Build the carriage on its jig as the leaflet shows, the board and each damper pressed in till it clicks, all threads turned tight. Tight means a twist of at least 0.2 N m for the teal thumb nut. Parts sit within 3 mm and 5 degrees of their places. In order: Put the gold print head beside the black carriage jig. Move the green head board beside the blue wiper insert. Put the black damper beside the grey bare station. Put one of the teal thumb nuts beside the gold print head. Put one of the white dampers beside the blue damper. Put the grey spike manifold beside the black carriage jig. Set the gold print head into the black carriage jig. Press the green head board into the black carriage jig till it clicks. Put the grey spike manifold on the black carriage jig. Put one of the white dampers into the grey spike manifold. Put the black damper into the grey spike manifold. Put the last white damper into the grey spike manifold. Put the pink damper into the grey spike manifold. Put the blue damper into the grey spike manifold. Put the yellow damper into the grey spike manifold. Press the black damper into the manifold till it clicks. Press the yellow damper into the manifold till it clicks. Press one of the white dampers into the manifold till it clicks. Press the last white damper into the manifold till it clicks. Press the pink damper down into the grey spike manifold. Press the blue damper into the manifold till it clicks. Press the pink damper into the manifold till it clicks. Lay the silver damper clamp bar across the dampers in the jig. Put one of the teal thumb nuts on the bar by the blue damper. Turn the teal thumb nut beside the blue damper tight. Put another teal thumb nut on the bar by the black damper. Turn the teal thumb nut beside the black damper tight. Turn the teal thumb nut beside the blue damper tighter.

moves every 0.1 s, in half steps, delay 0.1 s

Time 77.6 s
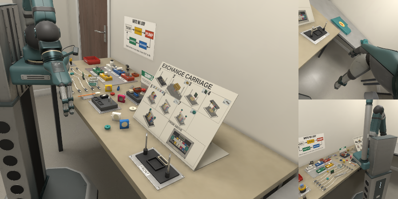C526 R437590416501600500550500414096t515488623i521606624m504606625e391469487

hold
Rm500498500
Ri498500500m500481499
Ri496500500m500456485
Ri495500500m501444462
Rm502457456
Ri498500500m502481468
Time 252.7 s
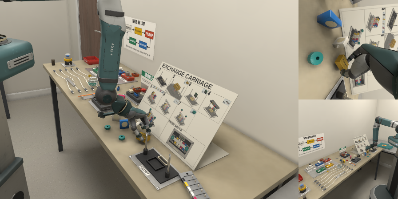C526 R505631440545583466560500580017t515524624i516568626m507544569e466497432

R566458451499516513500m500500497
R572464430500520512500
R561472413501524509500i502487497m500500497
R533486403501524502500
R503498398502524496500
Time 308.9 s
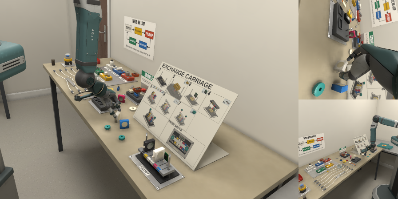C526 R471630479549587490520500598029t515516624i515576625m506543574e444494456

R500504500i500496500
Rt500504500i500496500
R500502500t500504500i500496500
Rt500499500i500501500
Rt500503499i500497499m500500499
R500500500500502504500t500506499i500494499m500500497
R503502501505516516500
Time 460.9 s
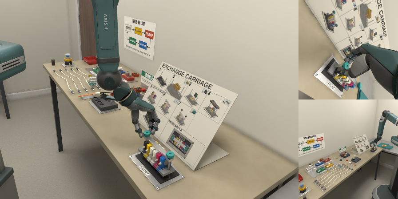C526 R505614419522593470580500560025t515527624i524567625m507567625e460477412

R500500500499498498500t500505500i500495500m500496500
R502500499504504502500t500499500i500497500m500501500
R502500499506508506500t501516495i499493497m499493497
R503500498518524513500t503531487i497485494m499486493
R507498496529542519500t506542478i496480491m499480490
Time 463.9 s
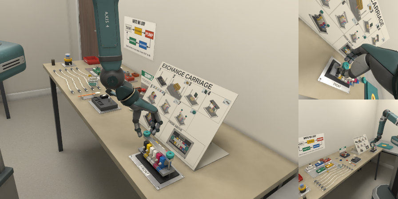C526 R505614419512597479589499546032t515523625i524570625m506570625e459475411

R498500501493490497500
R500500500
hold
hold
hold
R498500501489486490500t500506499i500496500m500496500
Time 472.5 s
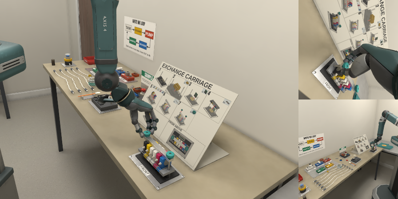C526 R505614419526591469578500563019t515529624i524562626m506564625e460477413

R504496495529540519500t503530488i497485494m499486494
R507496493542558521500t504531487i497484494m499485493
R506496491548570519500t506535484i496483493m499483492
R505496492544562512500t509538481i496481492m499481491
R503498491535550506500t511540479i496481491m500479490
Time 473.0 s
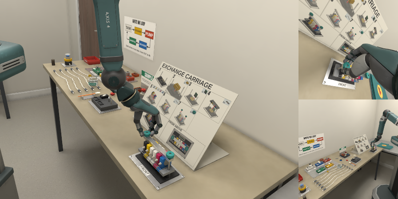C526 R505614419502600495598499522016t509531623i524559625m506564624e459475410

R501498490530544502500t514540479i496482492
R499498491532544501500t514540479
R497500492537550498500
R496500491541550493500
R496500491526534493500t519539480m493477489
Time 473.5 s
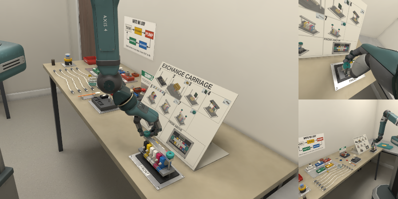C526 R505614419508595529597500474014t505533622i525559625m512565625e461478407

hold
R500500496t521538480i495480491m493475487
hold
R498500494498500501500t518530487i496485494m495478490
R498502489493496504500t501512497i499497499m500492498
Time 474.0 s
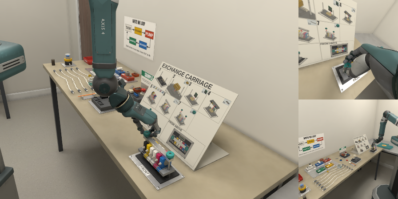C526 R506614420512594533595499469011t519535623i523555624m506566625e461478407

R492502488488488508500t486487504i502507502m505503501
R488500493481478507500t485479506i502509502m504508501
R490502495474470507500t484477505i502509501m503510500
R489506498467460504500t485470506i500510500m499506500
R488508500463452502500t483467506m497502500
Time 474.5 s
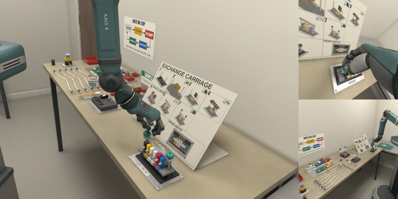C526 R507613419504598519599498487006t527546618i525564625m511570625e460476407

R484508501461448502500t481463506
R481510500462446500500t479459506m498499500
R480512499462448496500t476456505
R479514497464450492500t474452504m499499500
R480518494465450489500t471451503
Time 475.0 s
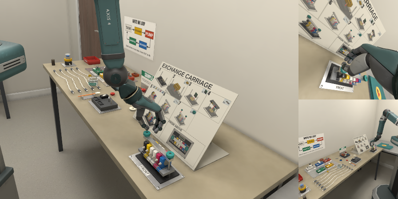C526 R507612420507599488594497533015t522540619i524570625m507570625e459474410

R483524496465454489500t478456500
R499514503477470491500t501496500
Rt513521503
R497496502499498498500t516526503
R498498501
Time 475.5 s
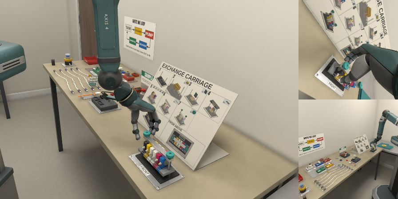C526 R505614419519594472583500556044t507511625i524570625m507570625e460476412

Rt505509499
hold
hold
R497500499487484491500t501504500i500496500m500495500
R497502499479474485500
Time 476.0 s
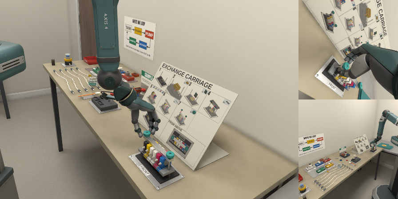C526 R505614419523593470580500560030t515525624i524569625m507569625e460477412

R498502501486482490500i500496500m500495500
R500500500499498498500t500503500i500496500m500495500
R500498500504506502500t500503500i500496500m499500500
R502498499506510506500t500504500i500496500
R503498498518522513500t500506499i499497499m500495498
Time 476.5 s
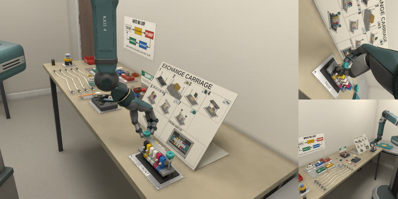C526 R505614419527591468577500564022t515528624i524564625m506565626e460477413

R505498497529540519500t502522493i498490497m500487495
R507498493542558521500t503525491i498489496m500486495
R506498491548570519500t505528489i498488496m499485494
R503498491544564512500t506531487i497487495m499483493
R502500489535552506500t507535484i497486494m498480491
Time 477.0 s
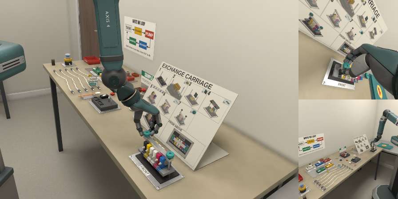C526 R505614419501600498598499517017t512531624i524561625m507564625e459475409

R501500490530544502500t509538481i497484493m498479489
R499500491531544499500t511539479i497483492m498478489
R499502491536550496500
R499502491541550493500i496481492m504482492
R500502493527534494500
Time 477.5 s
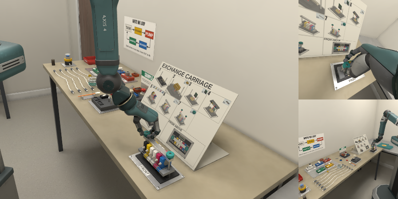C526 R505614419506597525598499479012t509533623i525561625m500559622e460477407

Rt515537481i495480491m505485494
Ri493478490
R503500505i493477489m501488495
Rt510528488i495482493m500491497
R503500508496492500500t503511497i501491498m500497499
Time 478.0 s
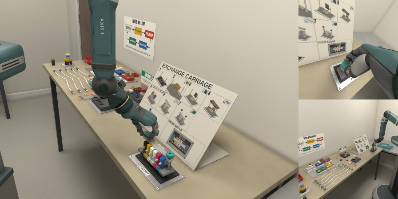C526 R505614417511594532595500468013t511533623i523565625m505557622e461478406

R504500509488484503500t500499500i503499500m500501500
R505500511482476505500t500497500i502502500m500503500
R505498511474468505500t500496499i502504499m500505500
R503498512468458502500t502493500i500507499m501510501
R502500511464452499500t504493501i498505500m501512502
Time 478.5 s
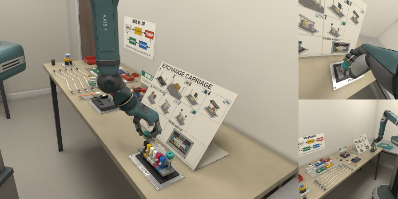C526 R505614418503598518599500488021t511528623i527567625m505562622e460476407

R501500509464448499500i497502501m502512503
R498498508465448497500t502499501m501503502
R495500508466450491500i499499500m500498501
R497500507466452488500m500496500
R496502505468454487500
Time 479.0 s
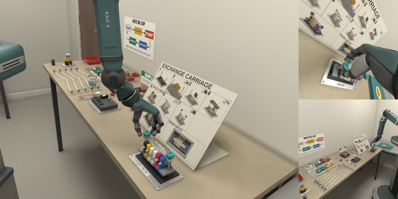C526 R505614419508598483592499539032t515523624i524570625m506570625e459475410

R496502505470458486500
R496502505480472491500
R498500504
hold
hold
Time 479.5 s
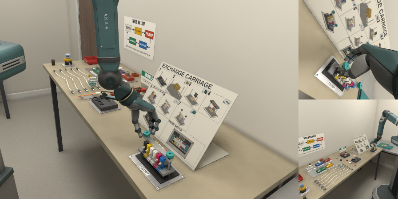C526 R505614419519594472582500557032t515524624i524570625m506570625e459476412

R498500501492488491500t500504500i500495500m500495500
R497502502483476485500
R496502500488484489500t500504500i500495500m500495500
R500500500499498498500t500504500i500495500m500495500
R502500499504506502500t500504500i500495500m500499500
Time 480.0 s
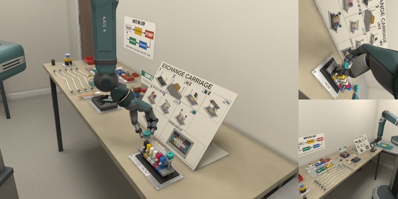C526 R505614419529590467576499565023t515527624i524565625m507565626e460478413

R502500499506510506500t500499500i500494500
R503498498518522513500t501515496i498493498m499492497
R507498496529540519500t503530488i497486494m499484493
R506498491542558521500t504532487i497486494
R506496491548570519500t506532486i497485494m499485493
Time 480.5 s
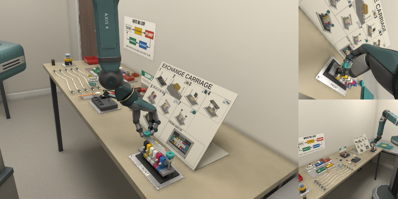C526 R505614419512597479589499546018t512530624i524561625m506563625e459476411

R503498491544564512500t509535484i497484494m499483492
R502498489535552506500t512539481i497483493m499480490
R502498489530544502500t512540480i496482492m500479490
R501500490531544499500t513539480
R499502491538550497500
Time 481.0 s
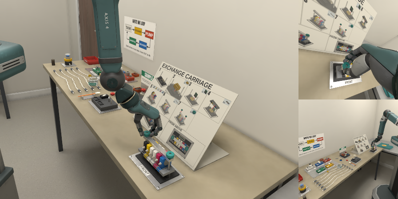C526 R505614419502599513600499496016t509531623i524560625m509563625e460476408

R495502492541550493500t515540479m495479490
R496502493527532494500
Rt520539479i497481491m495478489
hold
R500502500501500502500t520538480i497478490m501484493
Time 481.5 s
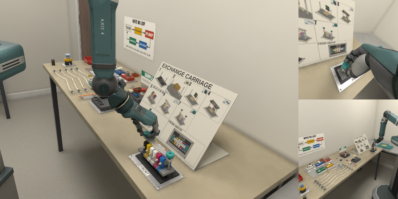C526 R505614418512594533595499468013t507533622i523562625m504559623e461478406

hold
R501502502500500500500t515530487i497482493m501489496
Rt505511497i499494498m498495498
Rt499499500i500501500m498500500
Rt499497500i500503500m499502500
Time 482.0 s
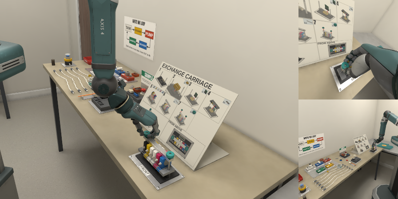C526 R505614418512594533595499467016t507531623i523563625m505560623e461478406

Rt500496500i500505500m499505500
Rt505490501i500510500m499513502
R499500503t507489501i500508500m500516502
Rt506494501i500504500m501517503
R501498502t504499501m502515503
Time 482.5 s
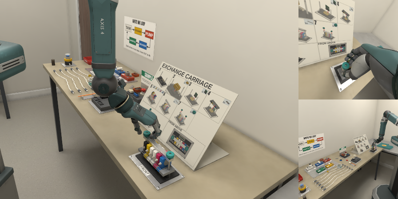C526 R505613418512594533595500468038t513520624i523573625m505573624e461478406

R501492502m502511502
R501484502m502507501
R502472496496496500500m501494500
R509464487488490500500m500490500
R524472470473476498500
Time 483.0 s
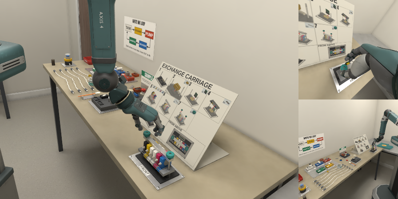C526 R506609417511595531595499470040t515521625i523572625m507580626e459474406

R537484455460464497500m500495500
R547494444451456498500
R550496437447450499500
R547500436447450499500
R542506440451452501500
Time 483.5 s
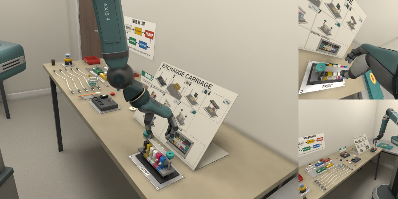C526 R517606402508600494599493509037t515521625i523572625m507573626e458471400

R535516451459460503500
R525526465469472501500
R513532480485484498500
R503536493
R499524498
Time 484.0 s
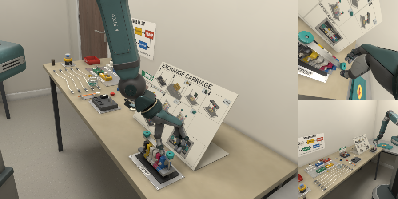C526 R524612392512594469593500537037t515521625i523572625m507573626e461477395

R498508501500500500500
R500500500
hold
hold
hold
R498500501487486494500t501506500i500495500m500494500
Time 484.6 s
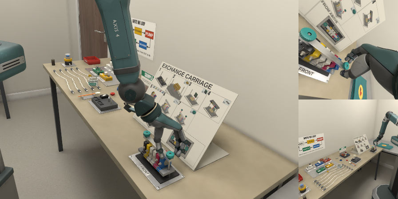C526 R524614392512594469593500537037t515521625i523572625m507573626e463480395

R498500504477474491500
R498502504484482494500i500495500m500494500
R498500501497498499500t500505500i500495500m500494500
R500500500504506502500t500505500i500495500m500494500
R502498499509510503500t500505500i500495500m500494500
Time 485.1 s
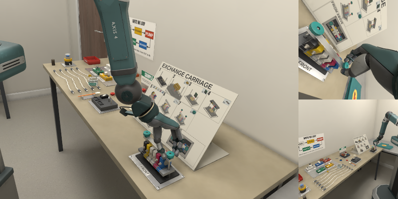C526 R524614392519591463589500546022t515528625i523565626m507564626e463481396

R502498496519522507500t500500499i500494500m500499499
R504498495532540513500t501511497i500496498m499494497
R505498492545558511500t503528490i498489496m499487494
R502498489550570508500t505534486i498486494m499483492
R501498490544562502500t506535485i497486494m499483492
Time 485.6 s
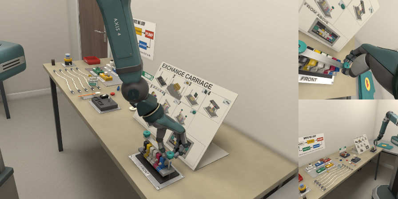C526 R524614392501600490600499506018t513530624i524561625m507564626e462480393

R501498490535550499500t508537482i497484493m498479490
R499500491530544495500t510540480i496483493m497477489
R497500492531544492500t511542478i496481492m498477488
R497500492536548489500t512541478
R495502492538550485500t514541478i497481492
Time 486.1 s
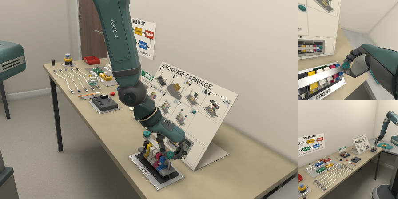C526 R524614392509597521593499462015t507532623i523561625m503563625e462480391

R496500491524534489500
R500500493509512496500t517539480i497479491m504479490
Rt516538480i495478490
hold
R503498498t515538479i494477489
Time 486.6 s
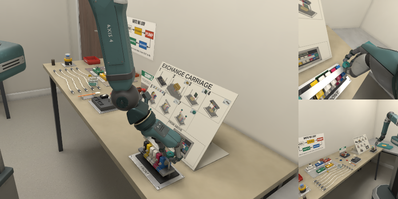C526 R523614391517594530586501449013t510534623i526562625m501560624e463481390

hold
Rt511530486i494482492m504486493
R507496503496494500500t502511497i492494498m502496498
R508496505488486503500t498499500i494503501m499502500
R508496505483476506500t498497500i498504500m498504500
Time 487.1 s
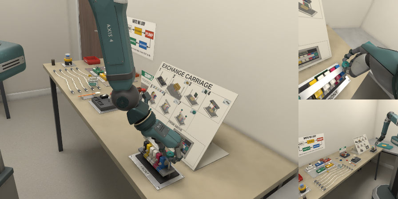C526 R523614391514595527588500453014t511532624i528562625m501559624e463481390

R508498505478468510500t499496499i498506500m498506500
R506498506470460509500t502492500i499508500m501511501
R504498507467452507500t504492500i497505500m503508501
R500498507466450505500t505494501m505504501
R500500507464450504500t503499501
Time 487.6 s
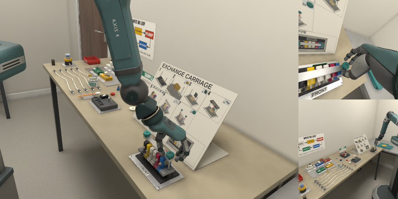C526 R524614391502600505599499485032t513523623i525570625m502570625e462480392

R498500508464450499500m503500501
R498502508465452497500t500502500
R497502507465454494500
R495502508467458493500t500501500m501500500
R496500505480474494500
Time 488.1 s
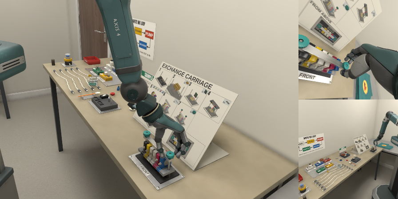C526 R524614392510595471594500533032t515523624i524570625m506570626e463480395

hold
hold
R501500502488486496500t500505500i500496500m500494500
R498502504477474491500
R497502502484482494500i500496500m500494500
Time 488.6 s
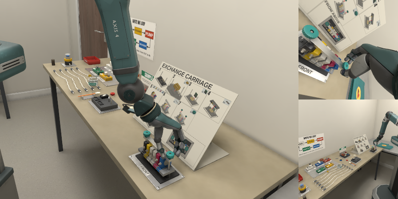C526 R524614392517592465590500543027t515526624i524568625m506567626e463480395

R500500500497498499500t500499500i500496500m500494500
R502500499504506502500i500496500m500499499
R502500499508510505500i500496500m500500499
R502498496520524509500i500495500
R504498495534540512500t501509498i499497499m500494498
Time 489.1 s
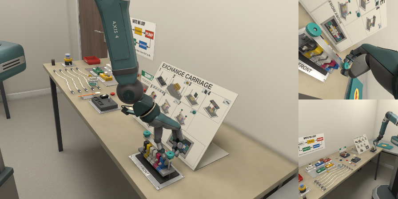C526 R524614392516592465591500542023t515526624i524563625m507564625e463481396

R505498492545558511500t502525492i498490496m499486495
R503498491550568508500t504537485i497484493m499481492
R501498490544562502500t504530489i498487495m499485494
R499498491535550499500t507532486i497486495m499483492
R499498491530544495500t510536483i497485494m498480490
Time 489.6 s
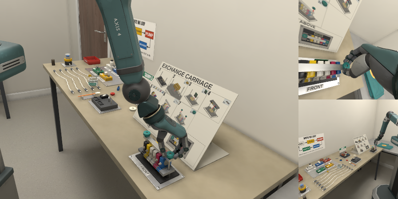C526 R524614392500600501600500491017t510530624i524560624m507563625e462480393

R496500491529544493500t513539480i496484493m498477488
R495500489536548489500
R495500489538552485500t517538481i496484493
R496500493526534488500i497480491m502479489
Rt518535482i497478490m503483492
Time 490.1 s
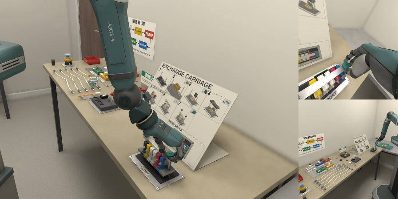C526 R524614391516595528587500451012t506534622i524562625m502558623e463481390

hold
hold
R504498502498498501500t513527489i492482492m501487494
R506498506497494502500t504510497i496494498m501496498
R506498506494490502500t499499500i500501500m500501500
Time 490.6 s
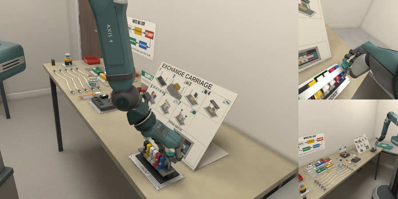C526 R523614390515595528587501450012t509533622i527562625m503558624e463481390

R505498504491488504500t500498500i502503500m500503500
R506498506485480507500t500496500i501505500m499505500
R504498507478470507500t504493501i499508500m501510501
R504498507471460507500t507492501i497506500m502512501
R503498508467452507500t507494501i496503500m503507501
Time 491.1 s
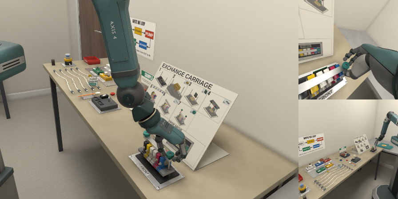C526 R524614391507598517594500467026t510527623i528568625m503566624e462480391

R503498508464450507500t504498501m502502501
R501500509466450505500i498500500
R500500507465450501500t500501501
R497500507465452497500
R495502508465454494500t500501500
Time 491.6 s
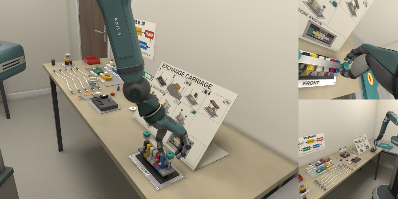C526 R524614391503598482598500517032t515523624i524570625m506570625e462480394

R497502507469458492500
R498502504480474494500
R499500503492490498500
hold
hold
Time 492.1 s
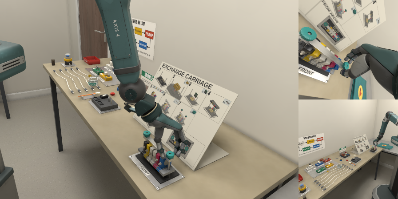C526 R524614392512594469593500538032t515524624i524570625m506570625e463480395

R497500502490488495500t500504500i500496500m500495500
R494502502479476490500
Rt500504500i500496500m500495500
R500500500499498498500t500504500i500495500m500495500
R502498499504504502500t500504500m500494500
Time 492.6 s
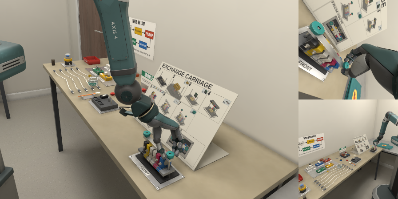C526 R524614392520590462588500547024t515528624i524566625m506566626e463481396

R502498499508508505500t500499500i500495500m500497500
R503498498520524509500t501508498i499497499m500496498
R504498495534540512500t502525491i498489496m500488494
R503498491545558511500t505540481i497483493m499481490
R502498489550570508500t506542479i497481492m499480489
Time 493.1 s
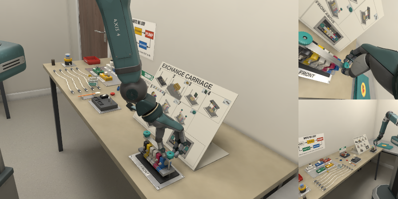C526 R524614392506597477597500526018t514530624i524562625m506563625e462480395

R502498492544562502500i496481492m499479489
R502498492534550497500
R499498491530544495500t512540479m498478489
R497500492530544495500t514541479
R495500492536548489500
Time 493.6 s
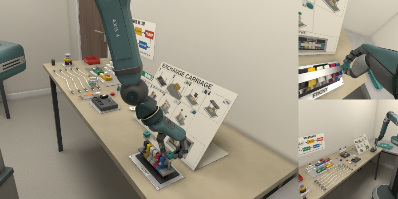C526 R524614392505599515596500471015t505532623i524559624m507564625e462480391

R492502488538550485500t519540479m498477489
R494502490526534488500
Rt521538480i497480491
hold
hold
